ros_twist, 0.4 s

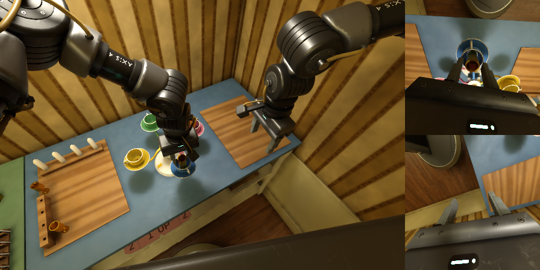R 410 -235 1080, 0 0 -100, 97 24 0, 70. L 444 7 978, 0 0 -100, -18 98 0, 42. Base. Camera 123 -12 1530, 59 -9 -80, -16 -99 0

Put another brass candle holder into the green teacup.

right_twist: {linear: {x: 0.000, y: 0.000, z: 0.000}, angular: {x: 0.00, y: 0.00, z: 0.00}}
right_gripper: {position: 0.070}
left_twist: {linear: {x: -0.028, y: 0.115, z: 0.090}, angular: {x: 0.00, y: -0.01, z: 1.16}}
left_gripper: {position: 0.048}
cmd_vel: {linear: {x: 0.000, y: 0.000}, angular: {z: 0.000}}
